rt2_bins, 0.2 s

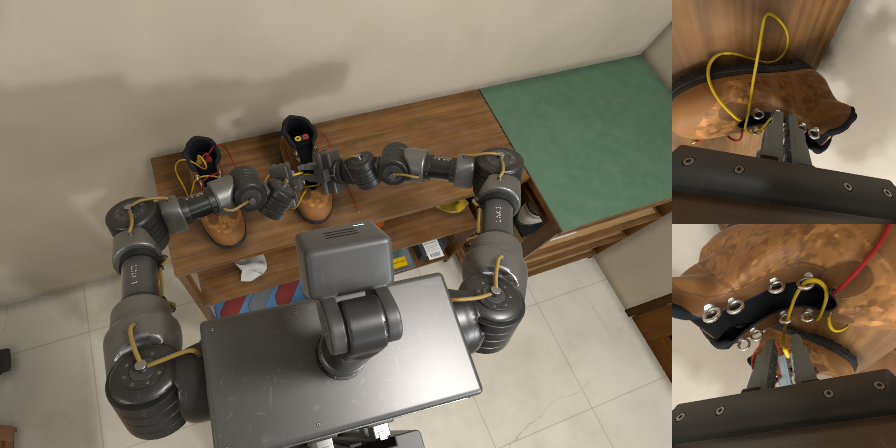R 601 -84 143, 48 61 -63, -74 -11 -67, 18. L 595 -45 144, 67 -31 -68, 73 11 67, 4. Base. Camera -26 91 1196, 39 -19 -90, -24 -97 10

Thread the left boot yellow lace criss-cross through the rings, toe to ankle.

0 128 128 128 128 128 128 254 128 128 128 128 128 128 254 128 128 128
